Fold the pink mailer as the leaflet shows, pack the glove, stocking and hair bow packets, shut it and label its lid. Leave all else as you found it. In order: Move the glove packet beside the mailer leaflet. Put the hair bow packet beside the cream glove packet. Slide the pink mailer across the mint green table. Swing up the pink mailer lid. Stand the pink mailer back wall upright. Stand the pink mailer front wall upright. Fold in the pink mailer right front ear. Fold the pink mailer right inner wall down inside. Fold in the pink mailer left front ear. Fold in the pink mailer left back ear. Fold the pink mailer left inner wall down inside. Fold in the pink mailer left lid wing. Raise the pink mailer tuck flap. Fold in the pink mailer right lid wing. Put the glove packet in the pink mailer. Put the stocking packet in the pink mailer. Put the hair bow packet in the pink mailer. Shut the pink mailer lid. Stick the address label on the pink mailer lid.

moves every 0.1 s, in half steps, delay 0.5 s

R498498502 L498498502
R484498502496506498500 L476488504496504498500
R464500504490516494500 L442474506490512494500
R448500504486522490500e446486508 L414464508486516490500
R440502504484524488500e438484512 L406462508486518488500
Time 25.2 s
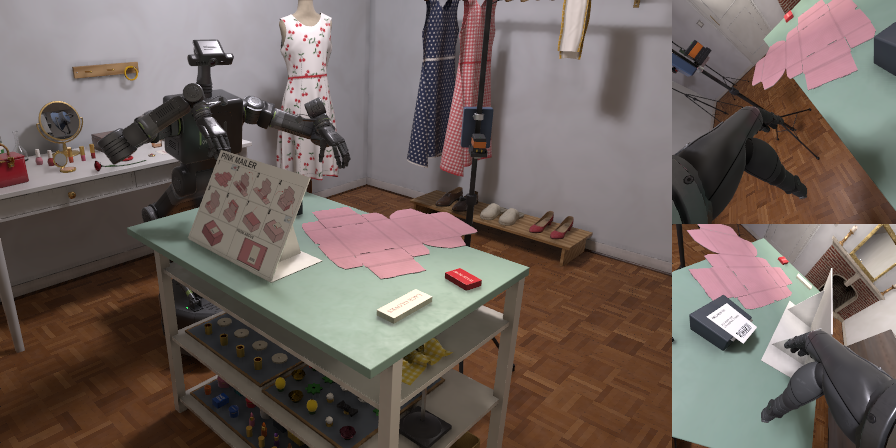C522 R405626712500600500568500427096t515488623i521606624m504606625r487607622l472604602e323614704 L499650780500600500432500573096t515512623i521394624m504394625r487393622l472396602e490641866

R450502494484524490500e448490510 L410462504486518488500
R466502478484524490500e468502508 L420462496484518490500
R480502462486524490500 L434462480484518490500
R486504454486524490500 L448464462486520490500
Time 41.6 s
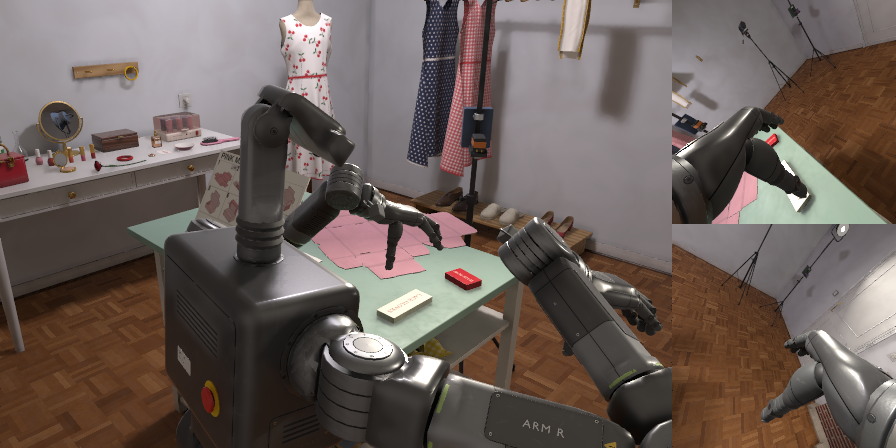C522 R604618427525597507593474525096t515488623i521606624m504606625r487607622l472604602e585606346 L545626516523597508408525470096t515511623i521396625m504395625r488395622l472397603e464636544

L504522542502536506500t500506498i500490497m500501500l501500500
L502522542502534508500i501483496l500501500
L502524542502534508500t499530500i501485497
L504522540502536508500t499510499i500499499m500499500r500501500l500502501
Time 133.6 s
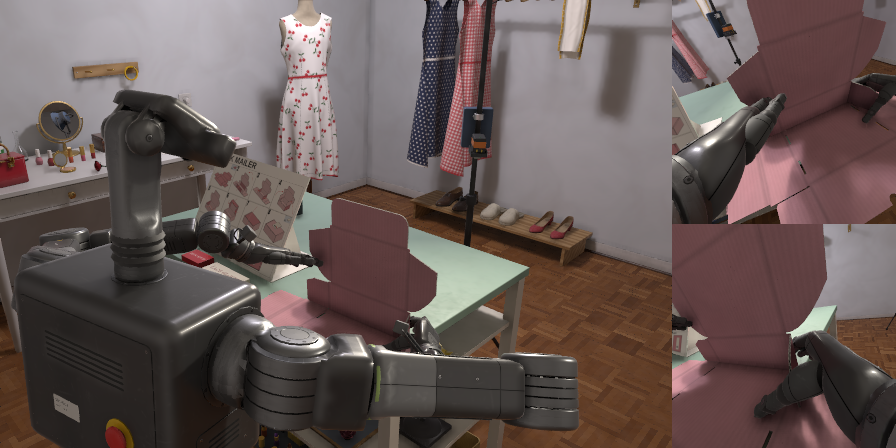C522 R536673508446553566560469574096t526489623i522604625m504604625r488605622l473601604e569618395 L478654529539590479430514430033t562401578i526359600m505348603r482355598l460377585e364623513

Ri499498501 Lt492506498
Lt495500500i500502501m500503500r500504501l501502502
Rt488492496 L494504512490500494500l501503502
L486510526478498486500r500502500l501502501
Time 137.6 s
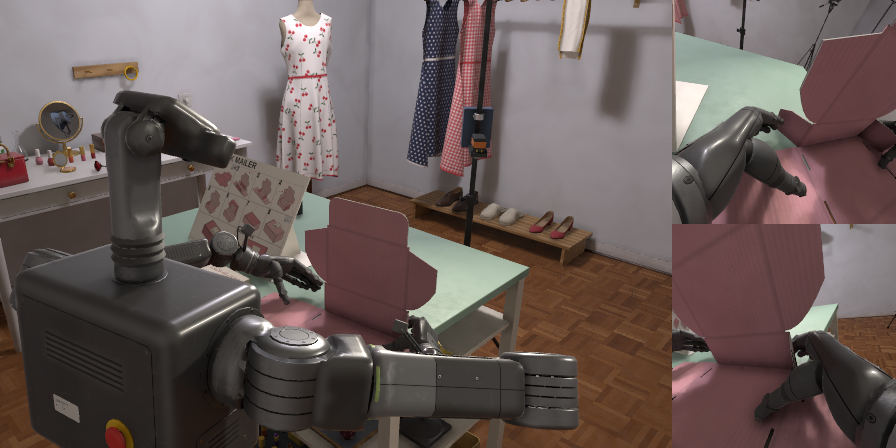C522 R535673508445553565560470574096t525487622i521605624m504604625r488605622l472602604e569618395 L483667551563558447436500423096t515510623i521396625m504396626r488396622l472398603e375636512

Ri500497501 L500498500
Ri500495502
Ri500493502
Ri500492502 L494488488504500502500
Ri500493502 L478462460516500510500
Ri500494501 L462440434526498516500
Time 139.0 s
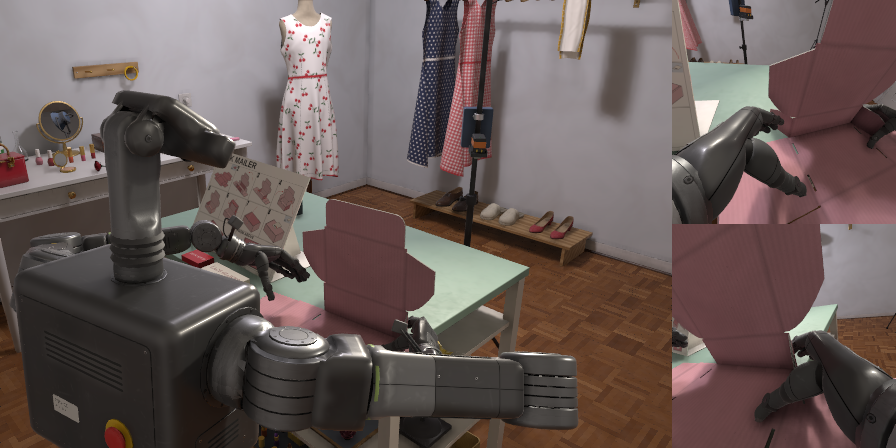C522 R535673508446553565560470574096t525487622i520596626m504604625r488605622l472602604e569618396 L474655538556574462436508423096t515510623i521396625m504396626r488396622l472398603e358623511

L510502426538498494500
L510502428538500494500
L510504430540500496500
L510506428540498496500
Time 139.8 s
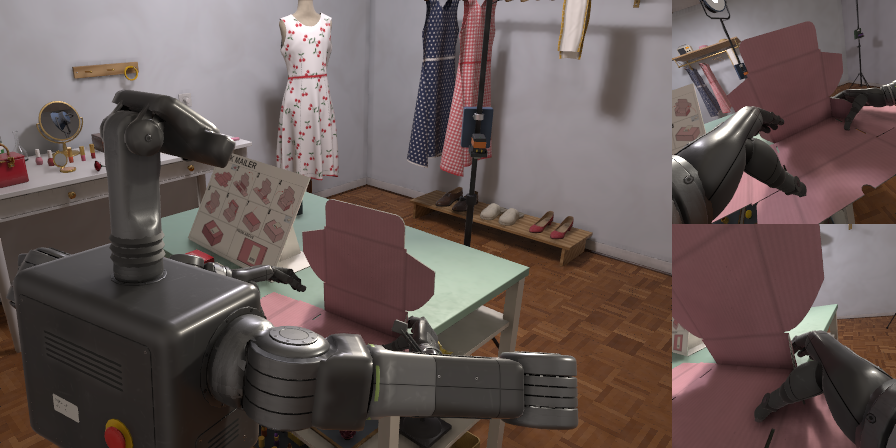C522 R535673508446553565560470574096t525486622i521595626m504604625r488605622l472602604e569618396 L475653509558581505439548437096t515510623i521396625m504396626r488396622l472398603e354633504

L530576482528492488500
L536566502524494488500
Ri500495501 L544542530518498488500
Rt478501498 L542518544510500490500
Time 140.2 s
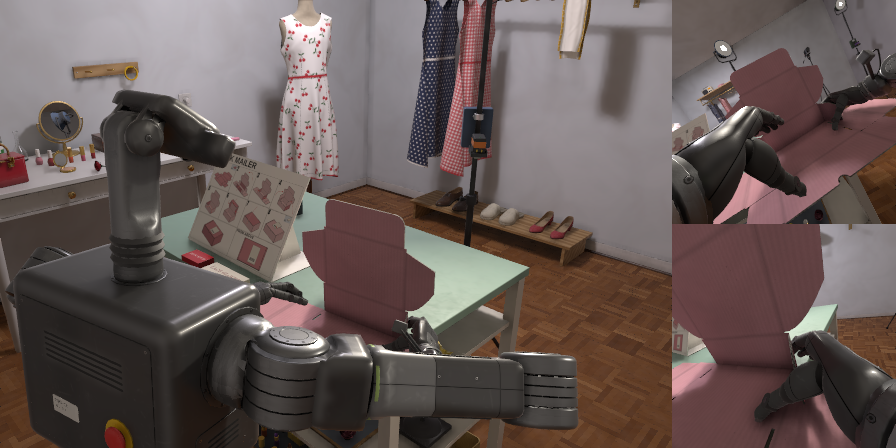C522 R535673508446553565560470574096t525486622i521595626m504604625r488605622l472602604e569618396 L477656495561575527441565452096t515510623i521396625m504396626r488396622l472398603e360648499

L526504532
Rt478501498
Rt477501498 Lt500496502
hold
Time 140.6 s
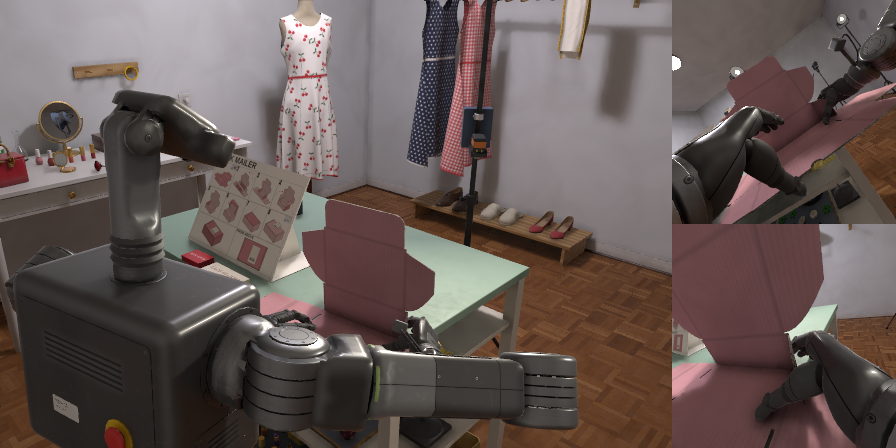C522 R535673508446553565560470574096t524487622i521594626m504604625r488605622l472602604e569618396 L483669492565562544450578464096t515510623i521396625m504396626r488396622l472398603e365662488

Lt500494502
Lt500493502
Rt477501497 L502484506t500493502
L504464508498500502500e508488520
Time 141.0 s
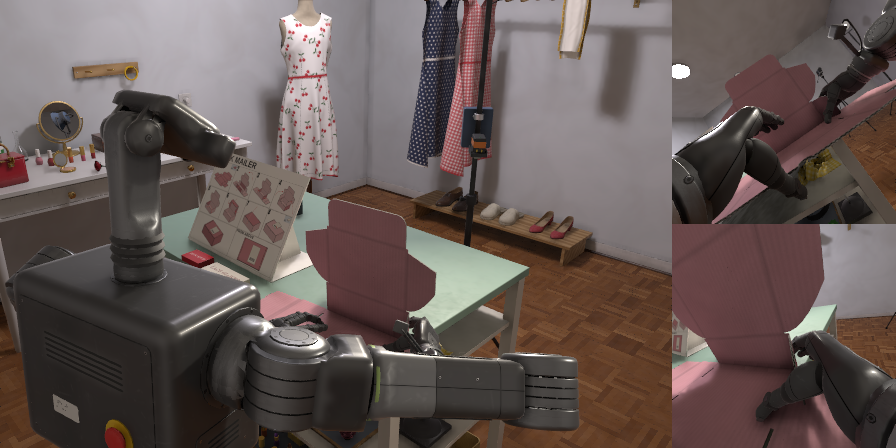C522 R535673508446553566560470574096t523487622i520595626m504604625r488605622l472602604e569618395 L489672497567557547453582467096t515514622i521396625m504396626r488396622l472398603e368663488

L508450512492498508500t500494502e518480534
Rt477500498 L512450518482498516500e530472544
Ri502494501 L516458520474498522500e540466550
L518468522472498526500
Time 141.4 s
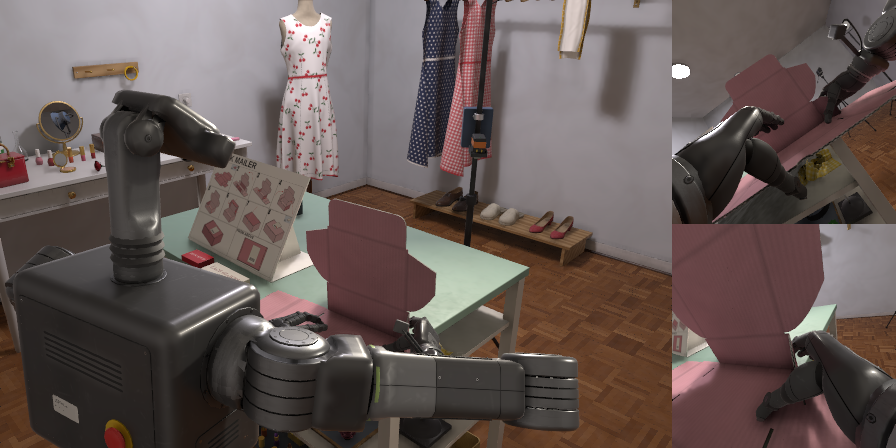C522 R536673508446552566560470574096t523488622i520595626m504604625r488605622l472602604e569618395 L489672497567557547453582467096t515513623i521396625m504396626r488396622l472398603e368663488

L518476522472498526500
Rt476501497 L516484522470498526500
Ri501496501 L516490522470496526500t501496501
L516494522470496526500t501497501
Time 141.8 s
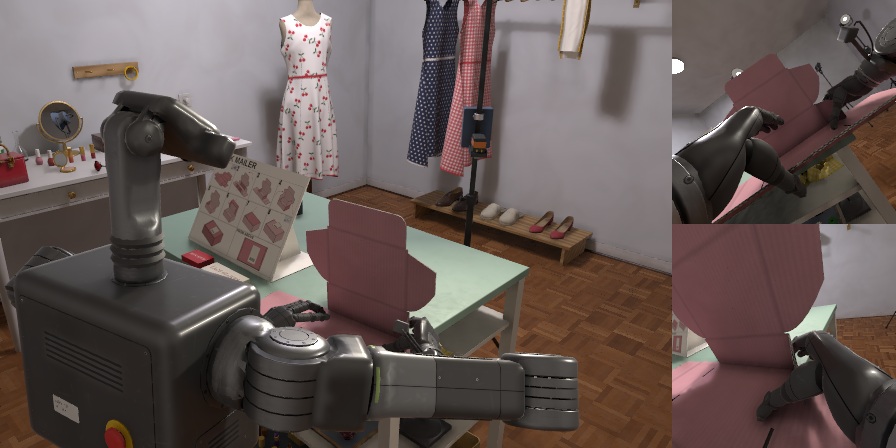C522 R536673508446552566560470574096t523488622i520595626m504604625r488605622l472602604e569618395 L490665499564564544449577462096t515511623i521396625m504396626r488396622l472398603e371660493

Rt478501497 L514498522470496524500
Rt480501498 L514502522468496522500e536466526
Rt476501497 L512504522468496522500
Rt478501497 L512506524468496522500t500497501
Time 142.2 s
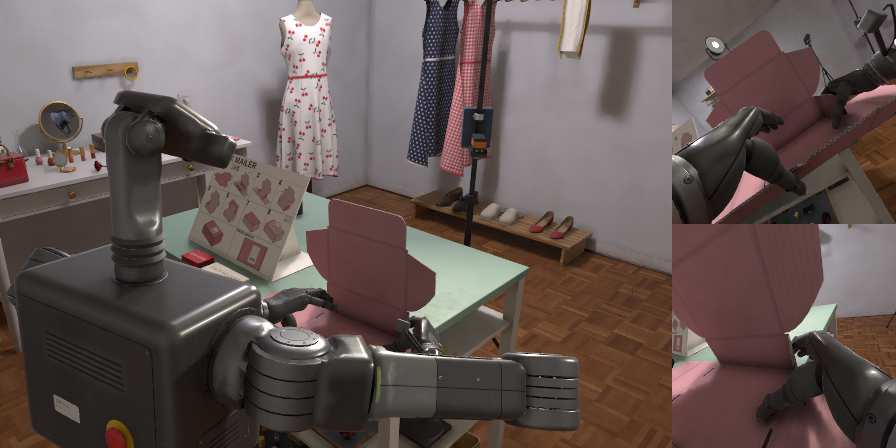C522 R536672508445553565560470574096t523487622i521594627m504604625r488605622l472602604e569618395 L493661503550581530438558447096t515509624i521396625m504396626r488396622l472398603e380653503

Rt482500498 L510510522468494522500
L510512520468494520500
Rt484501498 L506514518468492520500
Rt485500498 L504518516468492520500
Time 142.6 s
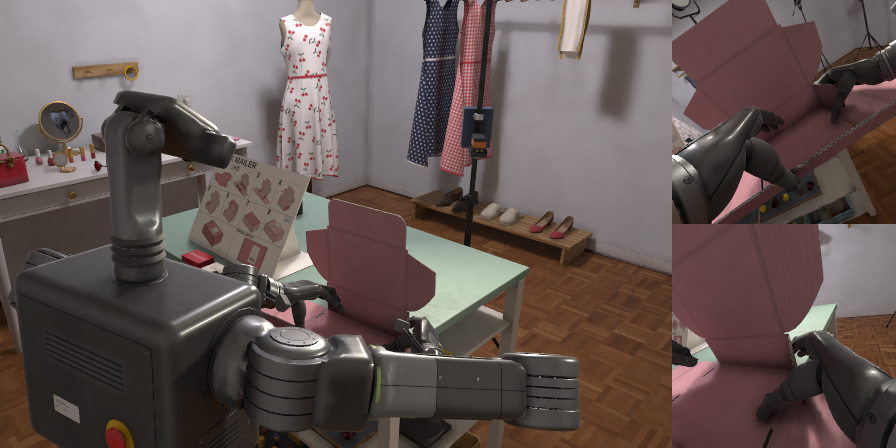C522 R536672508445552565560470574096t523487622i521594627m504604625r488605622l472602604e569618395 L495662506535593512432534436096t515510624i521396625m504396626r488396622l472398603e389647508

Rt486500499 L502520514470492522500
Rt487500499i500497501 L500524512470492522500
Rt489500499 L498526510474492518500
Rt489500499 L496528506484494510500
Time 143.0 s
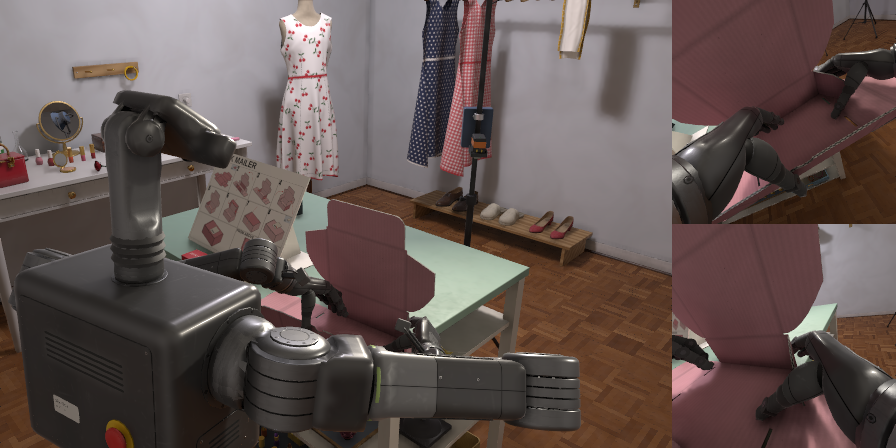C522 R536672508445553565560471575096t524487623i521593627m504604625r488605622l472602604e569618395 L497664509521597492431509429096t515510624i521396625m504396626r488396622l472398603e396642511

Rt489501500i500496500 L494530502t499495501
Ri500497500 L492534498
L492528500t498496501
Rt489500500 L492528498m500499500r499499500
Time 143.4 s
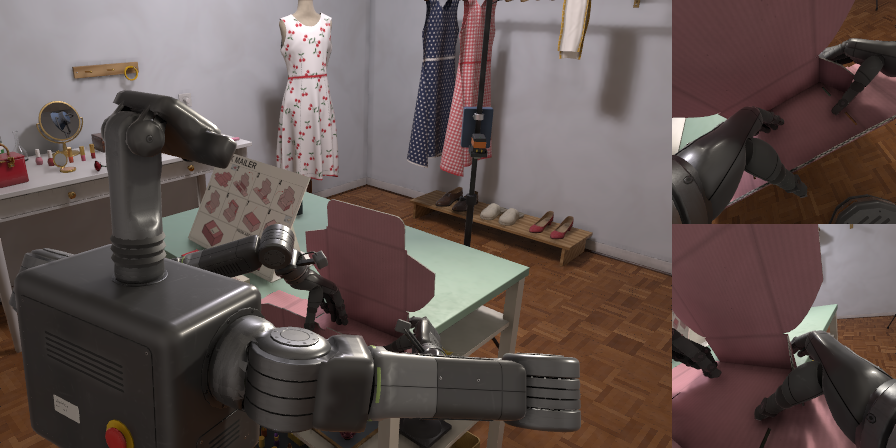C522 R536673508445553565559470575096t525487622i521594627m504604625r488605622l472602604e569618395 L498667510507595471435482426096t516511623i521396625m504396626r488396622l472398603e402640512

L492526500496500504500t498498500
Rt490499500i500496501 Lt499498500m499499500
Rt491498499
Rt489498499i500495501 Lr498499500
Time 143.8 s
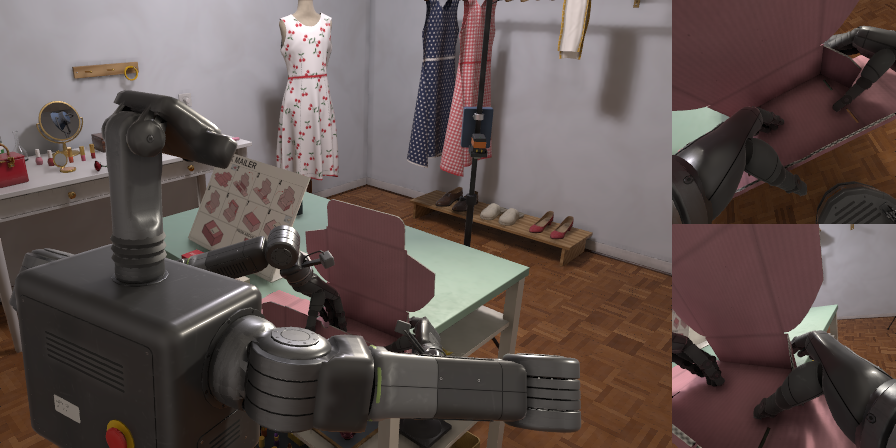C522 R536673508445553565559469575096t527488623i521594627m504604625r488605622l472602604e569618395 L498670510505594465437475426096t516509624i521396625m504397625r488396622l472398603e403641511

R494510502496500498500t486497499i500496501m500501500r500501500
R498496504490500504500t485496499m500502500r500502500l500503499 Lt500498500r497499501
R508482502484500508500t484496498i500497501 Lm498498501
R520472496484498510500t486498498 Lt500497500
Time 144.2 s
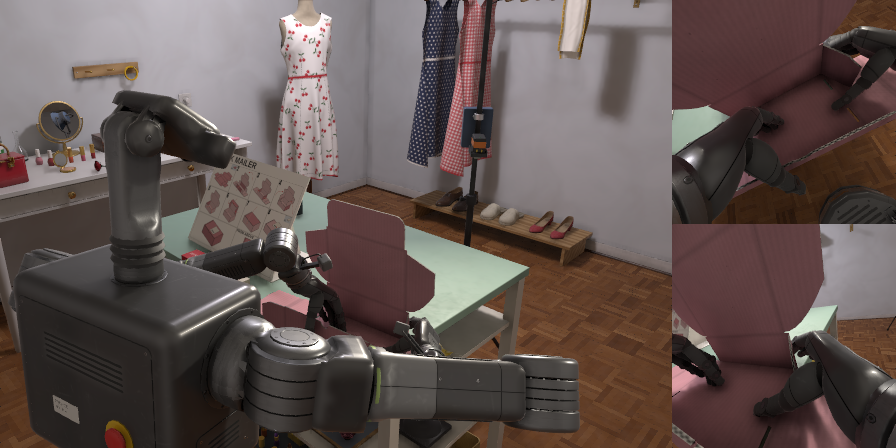C522 R536673508446553565559469574095t528490623i521596626m504604625r488605622l472602604e569618395 L497670510506594467437478426096t515508624i521396625m505396625r489396621l472398603e403642511

R534470488486500510500t493500500 Lt500498500r497498500
R546474476486500510500t502501501i500501499
R554476466486502510500t505501502i500505499 Lr497498500
R562478454486502510500i500511497 Lr496498500
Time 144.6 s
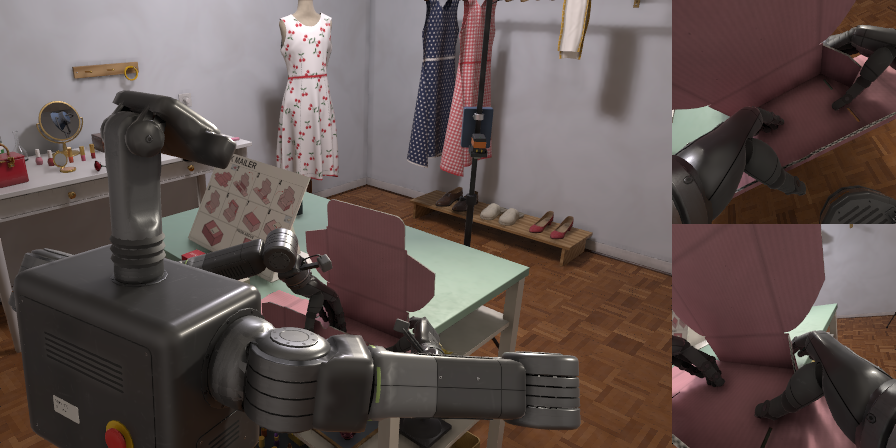C522 R536672508445554564560472575096t523489623i521595627m504605625r488606622l472603603e569617396 L497671510506594467437478425096t515508624i521396625m505396625r489396621l472398603e402642511

R564482448486504510500i500510498 Lm498497500
R566484446488504510500i500507498 Lr496497500
R554486456490504508500
R528494476 Lm499497500r497497499
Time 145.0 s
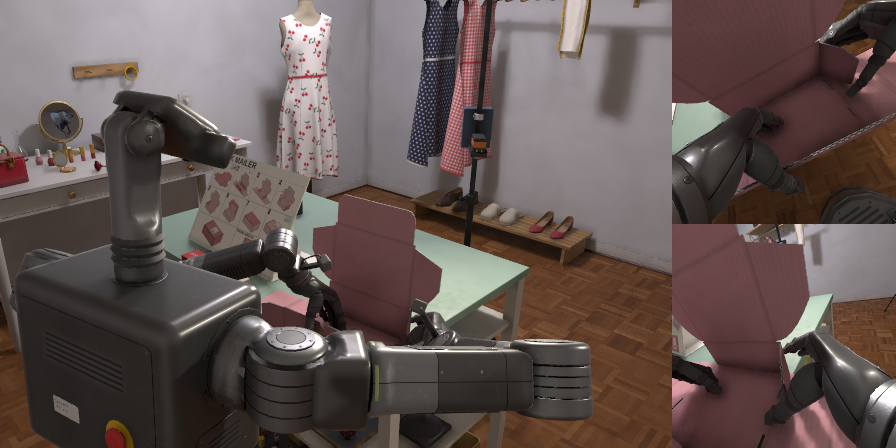C522 R542667505441556558561485578096t510487622i521593627m504606625r488607622l472604602e571610391 L497670510506594468437479426095t515506623i521396625m504397625r488396622l472398603e402642511

hold
hold
R500500504
Lt501498501
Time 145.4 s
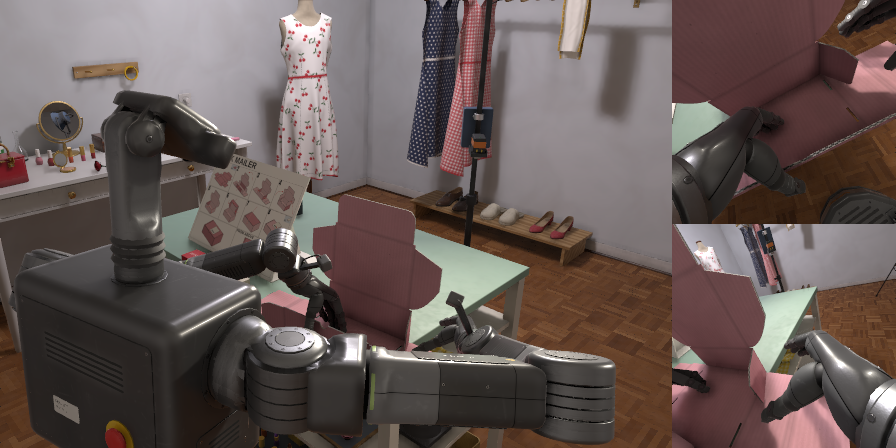C522 R555663495438557554564497577096t515487623i521605624m504606625r488607622l472604602e571608378 L497670510506594468437479426096t515507623i521396625m504396625r488396622l472398603e402642511

hold
Lm500497500
hold
hold
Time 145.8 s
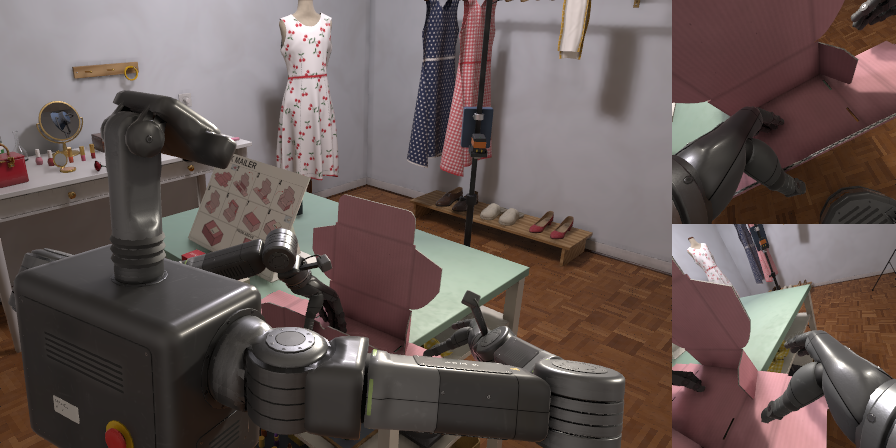C522 R558663491437557553565500576096t515488623i521606624m504606625r488607622l472604602e571607375 L497670510506594467437478426096t515508623i521396625m504396625r488395621l472398603e402642511

R498498504
hold
Lt499499500
R498502502 Lr496498500
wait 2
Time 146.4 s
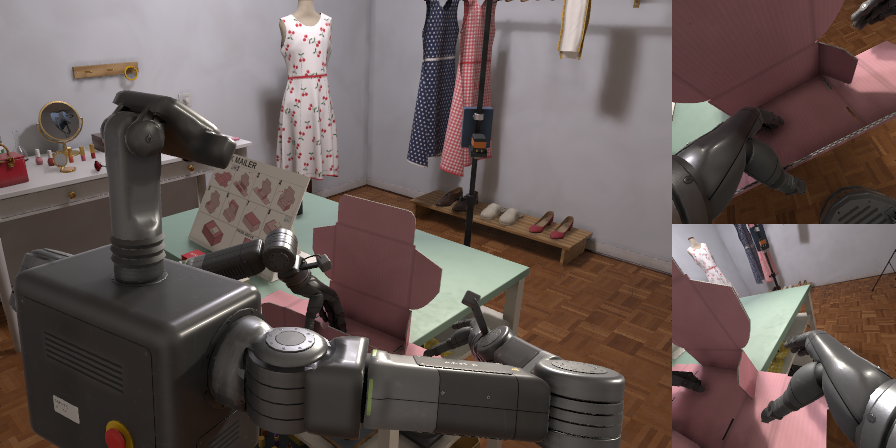C522 R559663491438557553565499576096t515488623i521606624m504606625r488607622l472604602e571607375 L497670510506594467437478426096t516507624i521396625m504396625r488395621l472398603e402642511

Lm500497501
R488500486t500505501i500496501m500499500r500495500l500497502
R466502456t500512503i500492502m500498500
R448504432t500504501i500496501m500497500r500499500l500499501
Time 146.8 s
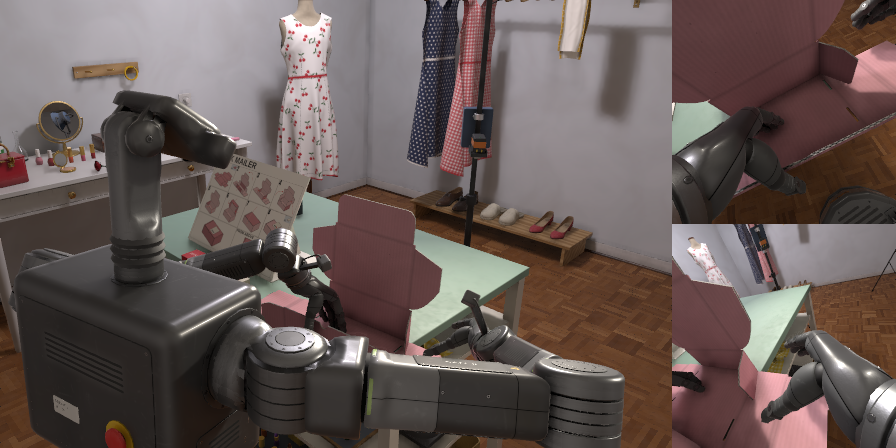C522 R558663491438557553565499576096t515488623i521606624m504606625r488607622l472604602e571607375 L497670510506594467437478426096t515507623i521396625m504396625r488395621l472398603e402642511

R438506424m500496500r500499500l500498501
R432510440l500499501
R424514464i500501500 Lr497498500
R432514496e504486526
R454510528e508494546
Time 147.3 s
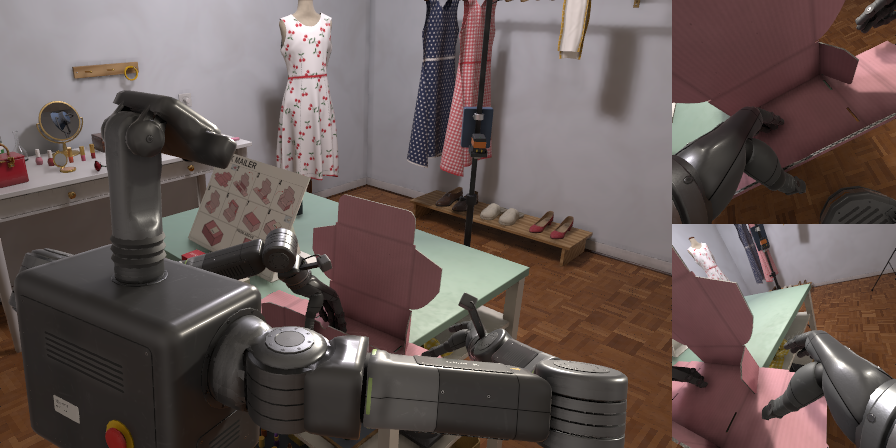C522 R556663487438557553565500576095t515493624i521602625m504605625r488602622l472602603e571605372 L497670510506594467437478426096t515507624i521396625m504396625r487396622l472398603e402642511

R482508552 Lm499497500e500500500
R508502566
R514502568
R500502568
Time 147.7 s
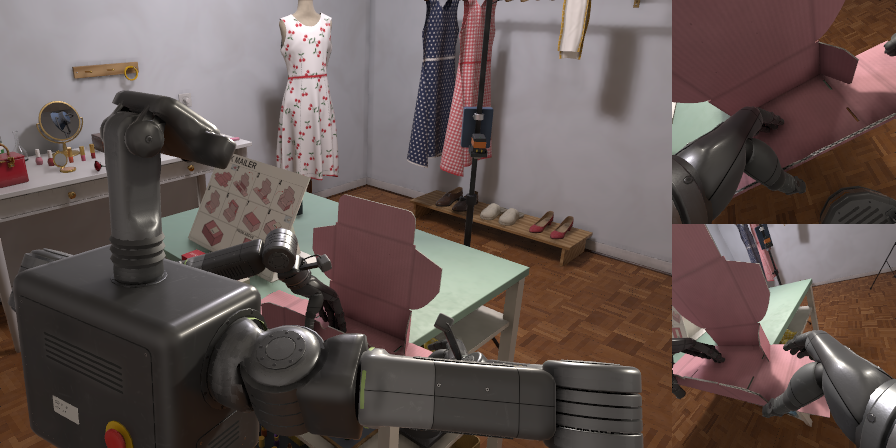C522 R542665475438557554565499576093t515493624i521601625m504601625r488602622l472601604e570598366 L497670510506594468437479426096t515507624i521396625m504396625r487395621l472398603e402642511

R478500564
R462498558t501502501
R454500550t503502501 Lr498499500
R450502544t504502501 Lt500499500
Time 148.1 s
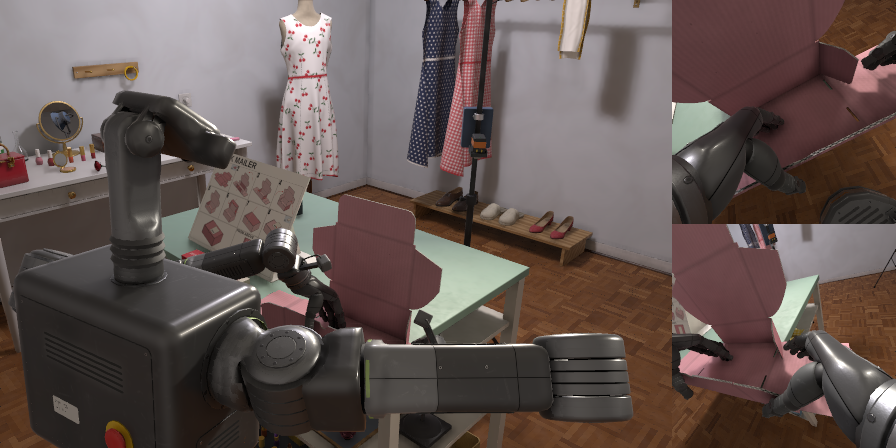C522 R537666483438557553565499576093t515493624i521601625m504601625r488601622l472600605e571598377 L497670510506594468437479426096t515507624i521396625m504396626r487395622l472398603e402641511

R450502540t505503501 Lm500497500
R454502534t505502501i501500500 Lt501500500
R468500522
R484500510t502499500i501501500
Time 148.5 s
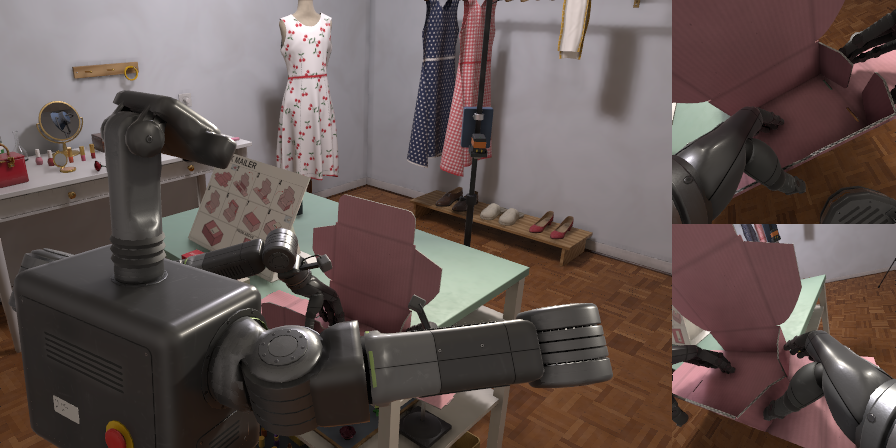C522 R534666495437557553564500577095t512491624i521601625m504601625r488601622l472600605e571596391 L497670510506594468437479425096t515507624i521396625m504396625r487395622l472398603e402641511

Lr498500501
Rt500498499 Lr498501501
Rt500498499 Lm500498500
Rt499497499
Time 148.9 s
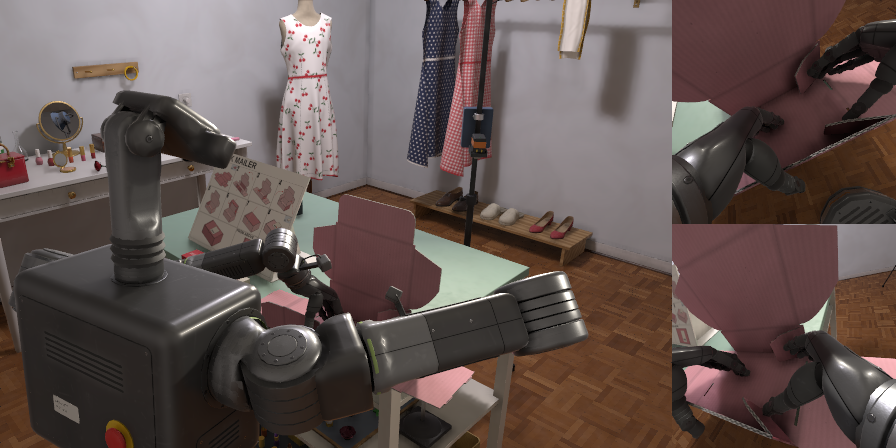C522 R525666503437557553564500576091t516495625i520600626m504601625r488601622l472600605e568594404 L497670510506594468437479425096t515506623i521396625m504395625r487394621l472398603e402641511

Ri501501499
hold
R500500500t499498499i500501499 Lr498502500
Lm499498500
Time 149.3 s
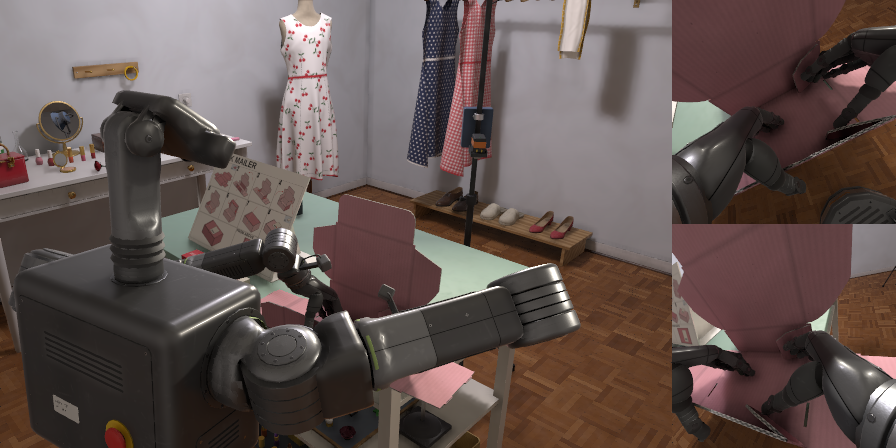C522 R523666504438557553565500576091t517495625i521601626m504601625r488601622l472600605e567593407 L497670510506594468437479425096t516507623i521396625m504395625r487394622l472398603e402641511

Rt498498499
Ri500502500 Lt500498501m499498500r499502501
hold
Rt499498500i499502500
